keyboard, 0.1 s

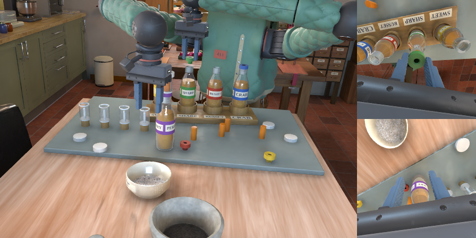R -67 340 864, 0 100 0, -93 0 37, 49. L 55 277 1215, 0 100 0, -93 0 37, 31. Base. Camera 1449, 2 40 92, 100 -4 0

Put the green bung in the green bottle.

R> x1 L> f4 x8
